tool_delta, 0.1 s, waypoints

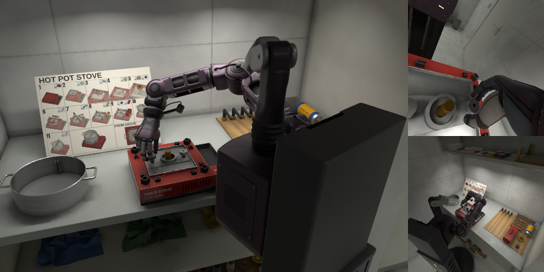R -160 549 902, 0 100 0, -29 0 -96, 34, tips 12 16 105, 20 63 106, 5 62 105, -9 34 55, -18 33 50. Base. Camera 643, 0 47 88, 100 -1 0

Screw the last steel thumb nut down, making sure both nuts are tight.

R499501500500500500501t500499500i500500500m500500501r500500499l500500500 B500500500
